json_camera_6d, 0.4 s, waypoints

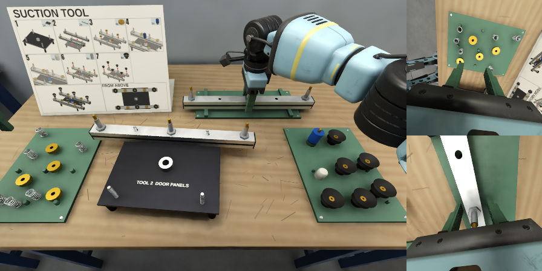R 142 -108 611, 0 64 77, 0 -77 64, 53. L -385 2 347, -1 64 77, 3 -77 64, 46. Base. Head 0 50. Camera 1282, 0 -65 -76
{"right": {"position": [0.142, -0.108, 0.611], "rotation": [-1.000, 0.001, -0.005, -0.004, -0.767, 0.641], "gripper": 0.053}, "left": {"position": [-0.385, 0.002, 0.347], "rotation": [-1.000, -0.024, 0.013, 0.027, -0.768, 0.639], "gripper": 0.046}, "base": [0.000, 0.000, 0.000], "head": [-0.001, 0.869]}

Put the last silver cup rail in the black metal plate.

{"right": {"position": [0.142, -0.108, 0.611], "rotation": [-1.000, 0.001, -0.005, -0.004, -0.767, 0.641], "gripper": 0.000}, "left": {"position": [-0.385, 0.002, 0.347], "rotation": [-1.000, -0.024, 0.013, 0.027, -0.768, 0.639], "gripper": 0.046}, "base": [0.000, 0.000, 0.000], "head": [-0.001, 0.870]}
